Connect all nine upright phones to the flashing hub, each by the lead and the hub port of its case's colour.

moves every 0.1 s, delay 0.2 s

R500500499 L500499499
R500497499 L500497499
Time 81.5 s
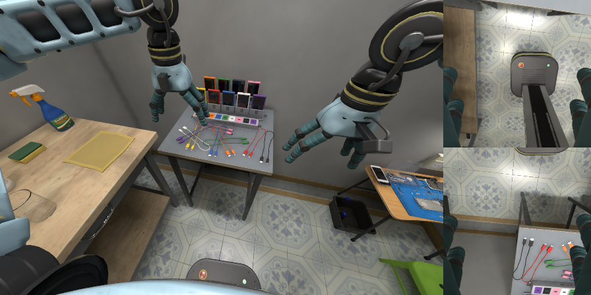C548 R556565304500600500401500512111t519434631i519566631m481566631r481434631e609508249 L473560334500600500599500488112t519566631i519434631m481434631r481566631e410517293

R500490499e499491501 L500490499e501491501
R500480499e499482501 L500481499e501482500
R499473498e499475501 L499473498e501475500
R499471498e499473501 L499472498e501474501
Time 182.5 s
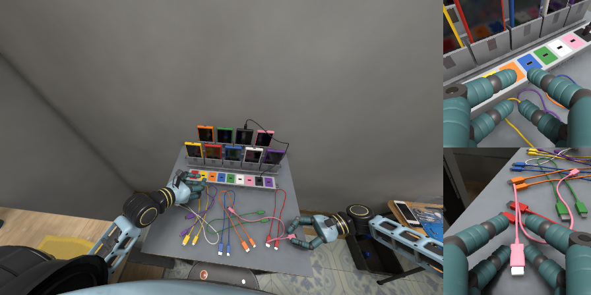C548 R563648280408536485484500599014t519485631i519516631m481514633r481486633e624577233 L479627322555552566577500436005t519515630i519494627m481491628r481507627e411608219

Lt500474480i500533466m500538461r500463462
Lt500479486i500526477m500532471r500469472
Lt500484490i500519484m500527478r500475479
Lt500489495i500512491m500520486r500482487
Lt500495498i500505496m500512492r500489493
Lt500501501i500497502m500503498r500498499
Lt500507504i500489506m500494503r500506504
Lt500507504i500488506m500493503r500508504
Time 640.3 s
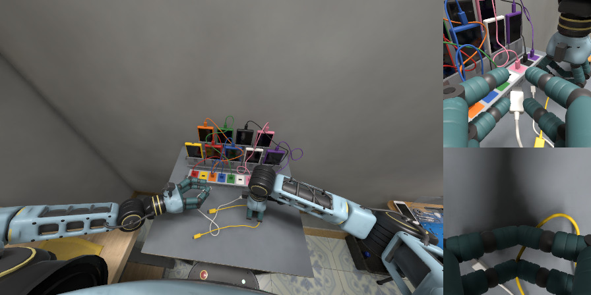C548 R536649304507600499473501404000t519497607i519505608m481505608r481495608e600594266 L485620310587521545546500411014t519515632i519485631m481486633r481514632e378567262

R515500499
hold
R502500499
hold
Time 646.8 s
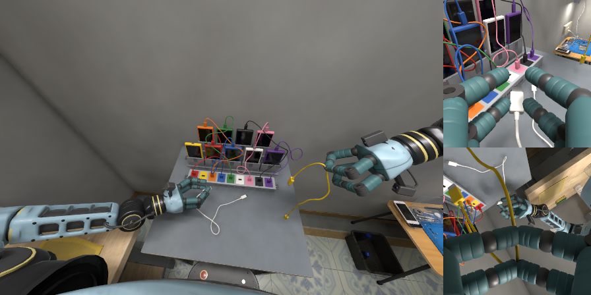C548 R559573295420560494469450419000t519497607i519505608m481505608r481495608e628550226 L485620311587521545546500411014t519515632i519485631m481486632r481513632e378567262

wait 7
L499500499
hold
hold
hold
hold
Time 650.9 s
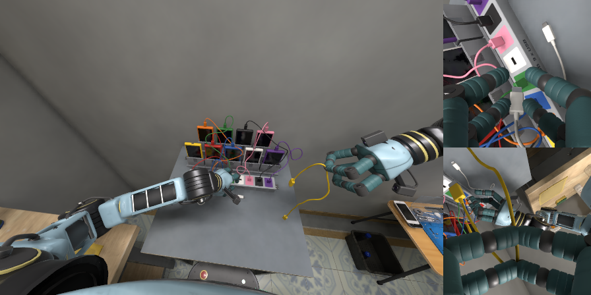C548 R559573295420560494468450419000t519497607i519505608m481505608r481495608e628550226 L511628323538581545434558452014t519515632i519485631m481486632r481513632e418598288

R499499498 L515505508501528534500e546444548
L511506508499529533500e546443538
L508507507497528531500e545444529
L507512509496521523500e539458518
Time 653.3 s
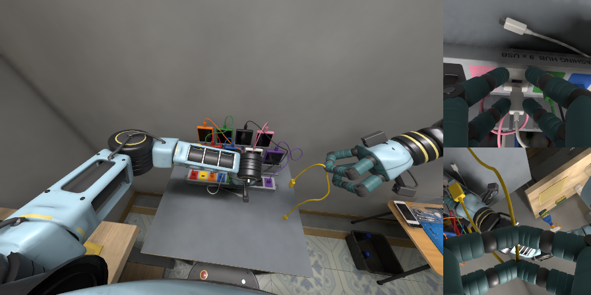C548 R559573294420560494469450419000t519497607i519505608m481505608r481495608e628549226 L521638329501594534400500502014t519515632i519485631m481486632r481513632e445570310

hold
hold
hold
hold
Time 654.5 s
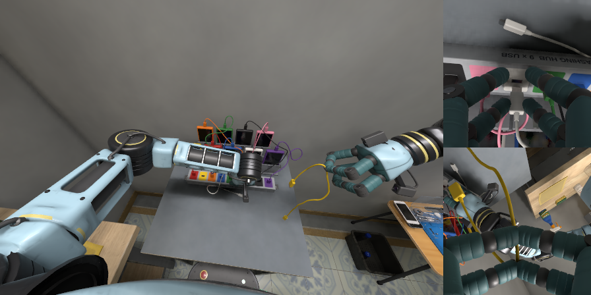C548 R559573294420560494469450419000t519497607i519505608m481505608r481495608e628549226 L521638329501594534400500502014t519515632i519485631m481486632r481513632e445570310

L499500499500501499500
L499502499500502499500e500493502
L498504499500503500500e501489503
L498505499
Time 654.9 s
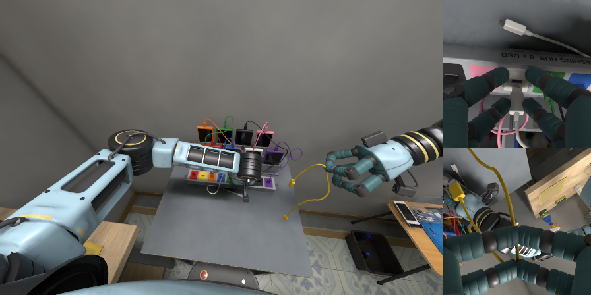C548 R559573294420560494469450419000t519497607i519505608m481505608r481495608e628549226 L521638329501594534400501503014t519515632i519485631m481486632r481513632e445569310

L498505499
L499505500
L499504500
L499504500
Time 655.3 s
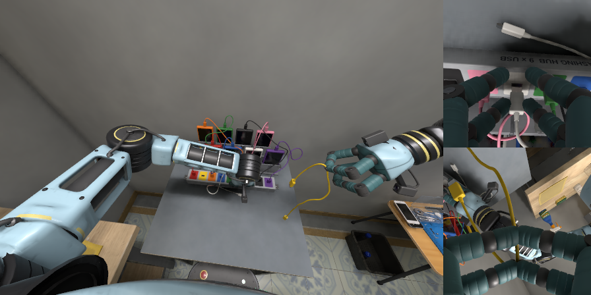C548 R559573294420560494469450419000t519497607i519505608m481505608r481495608e628549226 L520639329502594534400500505014t519515632i519485631m481486632r481513632e446567310

L499504499
L499505499
L499505499
L499506500
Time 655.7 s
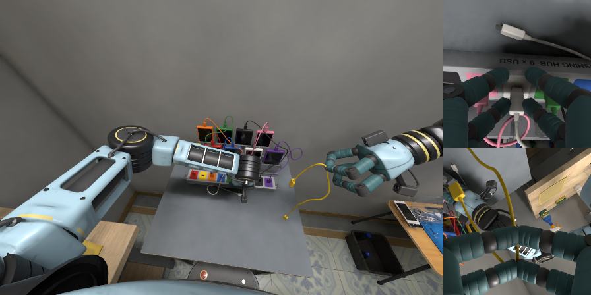C548 R559573294420560494469450419000t519497607i519505608m481505608r481495608e628549226 L521641329502594534400500505014t519515632i519485631m481487632r481513632e446568310

hold
L499505500
hold
hold
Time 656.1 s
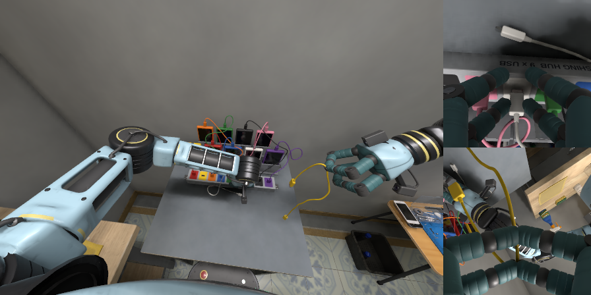C548 R559573295420560494469451419000t519497607i519505608m481505608r481495608e628550226 L521642330502594535400500505014t519515632i519485631m481487632r481513631e446568310

L499502500m500515494r500485494
L500500500500500500500m500507498r500493498
L500499500m500499500r500501500
L500498499t500503500i500497500m500497500r500503500
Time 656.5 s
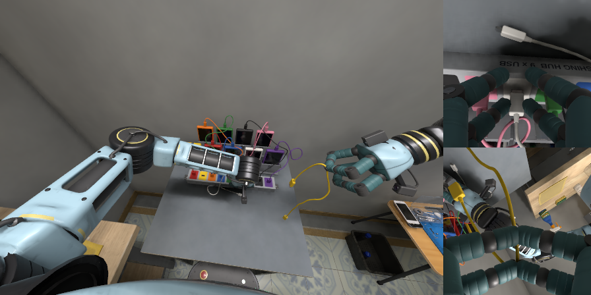C548 R559573295420560494469450419000t519497607i519505608m481505608r481495608e628550226 L521642330502594535400500505014t519515632i519485631m481486632r481513631e446568310

L499496500500502500500t500504500i500496500m500496500r500504500e500494501
L499492500500504500500t500504500i500498500e501484503
L498489500500505500500e501476504
L498489500500505500500m500498500e503473504
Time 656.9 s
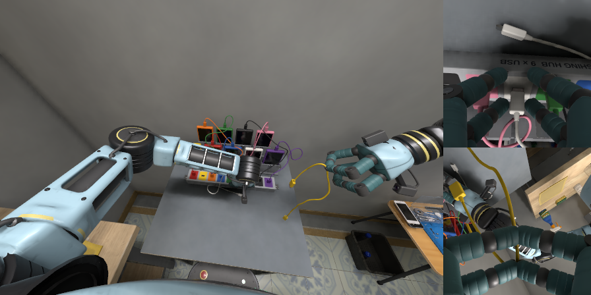C548 R559573294420560494469450419000t519497607i519505608m481505608r481495608e628549226 L521641330502594535400500507020t519519632i519482631m481483632r481517632e446566310

L498492500t500499499m500499499e503478503
Le502489501
hold
hold
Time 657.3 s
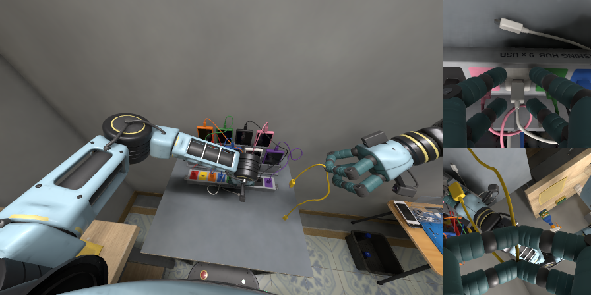C548 R559573294420560494469450419000t519497607i519505608m481505608r481495608e628549226 L521638330504594535401500511020t519519631i519482631m481481631r481518632e447559312

hold
hold
hold
Lt500497500i500503500m500508500r500492499
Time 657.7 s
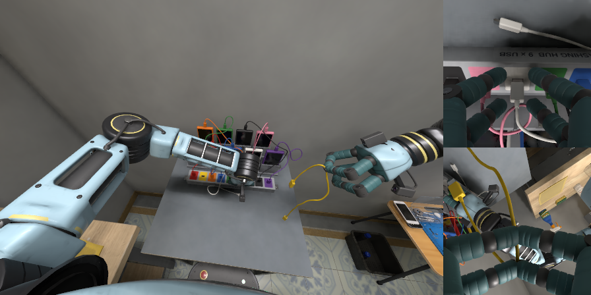C548 R559574294420560494469450419000t519497607i519505608m481505608r481495608e628549226 L521639330504594535401500511020t519518631i519482631m481481631r481518632e447559311

Lm500520493r500480492
Li500502500
Lm500514494r500485493
Lm500519490r500481489
Lm500521488r500479487
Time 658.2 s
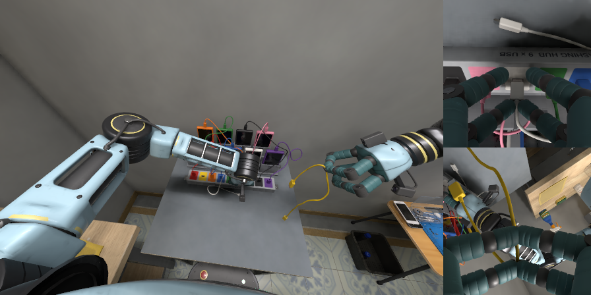C548 R559574294420560494469450419000t519497607i519505608m481505608r481495608e628549226 L521639330504594535401500511015t519515631i519485631m481491629r481508629e447559311

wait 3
L499500499500501500500
L498502499
L498505500
L498506500
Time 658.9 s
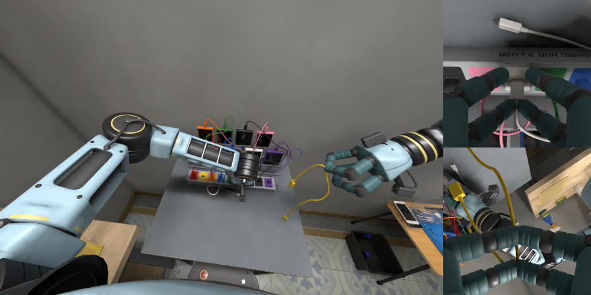C548 R559574294420560494469450419000t519497607i519505608m481505608r481495608e628549226 L521639330504594535401500512014t519515631i519485631m481492629r481508629e447559311

L498508500
L499510500
L498511500
L498511500
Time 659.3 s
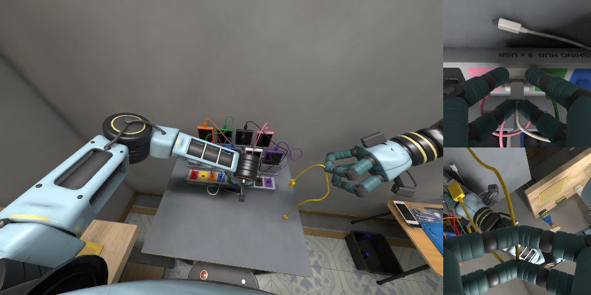C548 R559574295420560494469451419000t519497607i519505608m481505608r481495608e628549227 L521640331504593536401500512014t519515631i519485631m481492628r481508628e447560312

L498509500
hold
L498509500
hold
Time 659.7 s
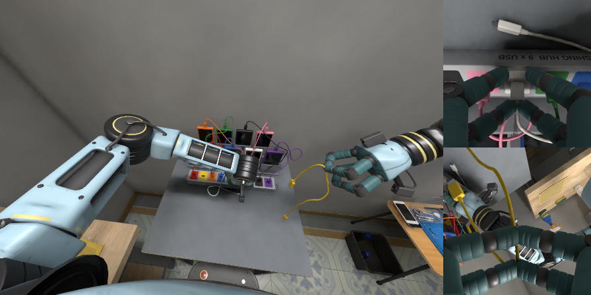C548 R559574295420560494469451419000t519497607i519505608m481505608r481495608e628550227 L521641331505593536401500512014t519515631i519485631m481492628r481508628e447560312

hold
L499504500499500500500t500507500i500493500m500482503r500517503
L499500500m500479504r500520504
L500499500500500500500m500477504r500522504
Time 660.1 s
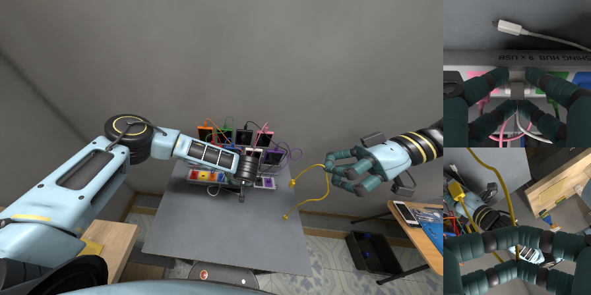C548 R559574295420560494469451419000t519497607i519505608m481505608r481495608e628550227 L521641331505593536401500512016t519516631i519484631m481492628r481509628e447560312

Lm500487502
Lm500496500r500501500
L498497495m500499500r500496500
L497493485m500501500
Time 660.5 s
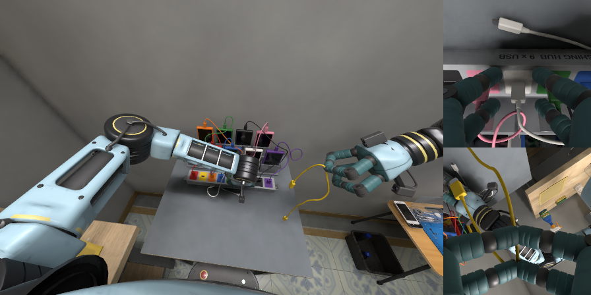C548 R559574294420560494468450419000t519497607i519505608m481505608r481495608e628549225 L521640330505593536401500512028t519522631i519478631m481474631r481528632e447560311

L496490473498498499500m500502500
L499488465491491495500m500503500r500498500
L503489462483483490500m500503500
L506490464476476486500
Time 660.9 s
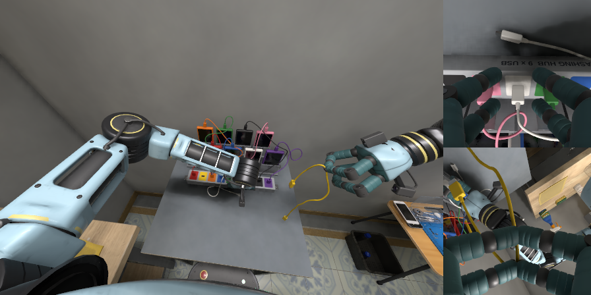C548 R559574294420560494469450419000t519497607i519505608m481505608r481495608e628549226 L520638323505594534400502509028t519522631i519478631m481475631r481524631e446559311

L508492468472472485500
L509493471470470486500
L509492474469468488500
L509491476469468490500
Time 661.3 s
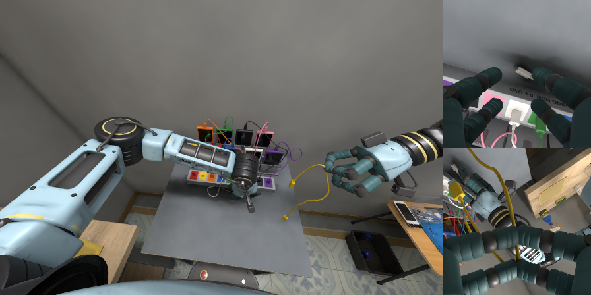C548 R559574294420560494469450419000t519497607i519505608m481505608r481495608e628549226 L523635312514599508404516477028t519522631i519478631m481477631r481523631e441563311

L509490478468468491500
L508490480468469493500
L507489482467469494500
L507489484467469496500
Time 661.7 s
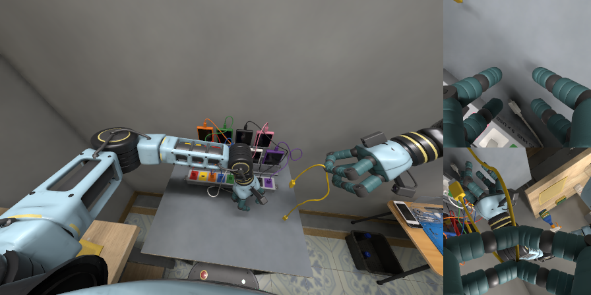C548 R559574294420560494469450419000t519497607i519505608m481505608r481495608e628549226 L527632303527594480422509439028t519522631i519478631m481477631r481523631e436570309

L507489486467470498500
L506489488466470499500
L505489490465471501500
L504489492465472502500e489516492
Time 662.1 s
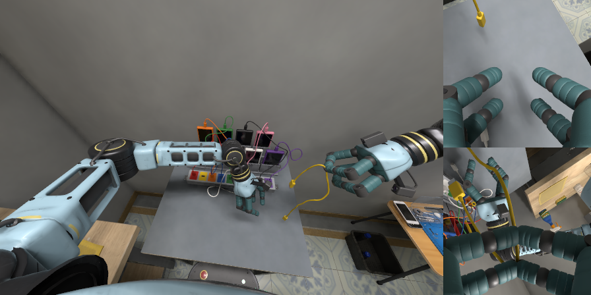C548 R559574294420560494469450419000t519497607i519505608m481505608r481495608e628549226 L530628298541581458448483416028t519522631i519478631m481477631r481523631e432576307

L504489493464473503500e490515492
L503490495464474504500
L502490497463474504500
L501491498463476505500
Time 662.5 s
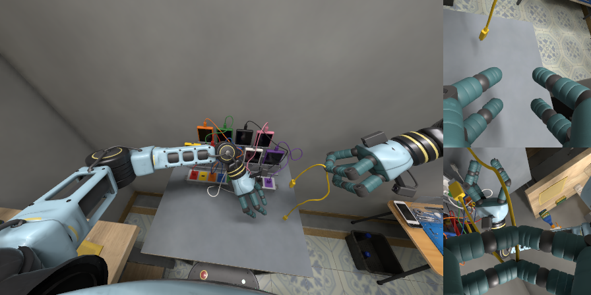C548 R559573294420560494469450419000t519497607i519505608m481505608r481495608e628549226 L532623296555562444477446419028t519522631i519478631m481477631r481523631e429581304

L501492499462477506500
L500493500461478507500
L500494501461479508500
L499495502461480508500
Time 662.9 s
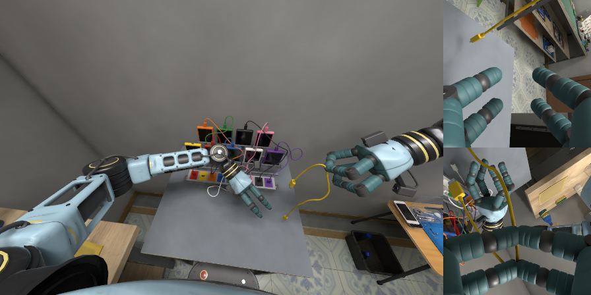C548 R559573294420560494469450419000t519497607i519505608m481505608r481495608e628549226 L533620295568540438501415447028t519522631i519478631m481477631r481523631e426587300

L498496503460481508500
L498497503459482508500
L497498504459483508500e491512487
L497499504459485508500e491511488
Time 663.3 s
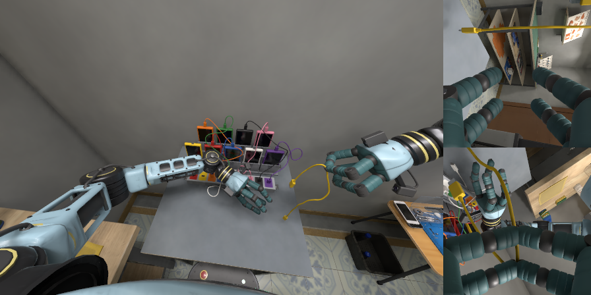C548 R559573294420560494469450419000t519497607i519505608m481505608r481495608e628549226 L533618297579518441518402493028t519522631i519478631m481477631r481523631e422592296

L496499504458486508500e491511487
L496500504458487507500e491512486
L495501504457487507500
L495502504457488507500
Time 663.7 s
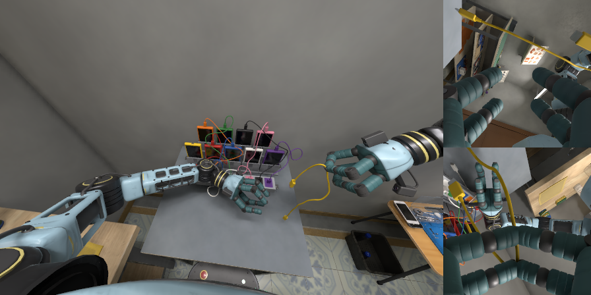C548 R559573294420560494469450419000t519497607i519505608m481505608r481495608e628549226 L532617298587500451524413543028t519522631i519478631m481477631r481523631e419595291

L495502504457489507500
L495502504457490506500
L495502504457491505500
L494503505456491504500
